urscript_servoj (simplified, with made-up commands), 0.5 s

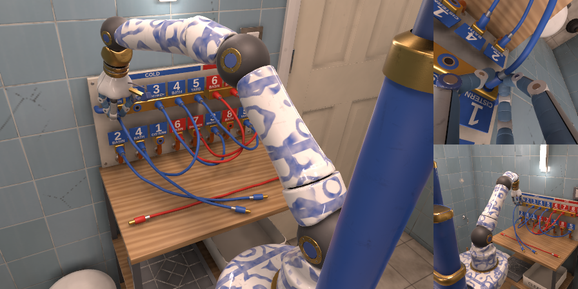R joints -3 42 26 60 -22 65 -71, 678 180 221, 30 6 -95, -15 99 2, 7, tips 0 -25 145, 3 1 145, -6 1 147. Torso joints 462. Base. Camera -171 389 675, 70 -46 -54, -52 -85 4
servoj([-0.0595, 0.7325, 0.4600, 1.0400, -0.3890, 1.1307, -1.2388])
rq_move(242)
set_thumb([0.000, -0.025, 0.145])
set_index([0.003, 0.001, 0.145])
set_middle([-0.006, 0.001, 0.147])
set_torso([0.462])
set_base([0.000, 0.000, 0.0000])

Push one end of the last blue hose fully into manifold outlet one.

servoj([-0.0750, 0.7961, 0.4529, 0.9301, -0.3988, 1.1659, -1.2669])
rq_move(166)
set_thumb([0.000, 0.012, 0.121])
set_index([-0.038, -0.022, 0.092])
set_middle([0.038, -0.022, 0.091])
set_base([0.000, 0.000, 0.0002])
